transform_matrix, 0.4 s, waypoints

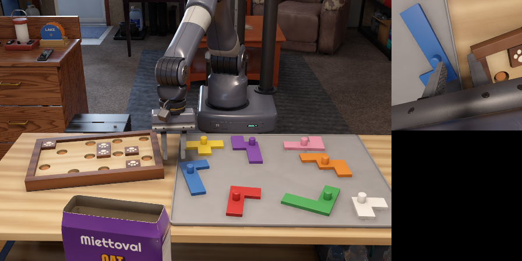R 580 -153 931, 11 1 -99, 13 -99 1, 36. Base. Camera 1685 -47 1548, -90 -4 -44, -4 100 -1
matrix: 0.986 0.128 0.105 0.580 0.128 -0.992 0.007 -0.153 0.105 0.006 -0.994 0.931; gripper: 0.036
base: 0.000 0.000 0.000

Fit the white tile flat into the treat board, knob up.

matrix: 0.953 0.262 0.153 0.619 0.258 -0.965 0.041 -0.009 0.159 0.000 -0.987 0.931
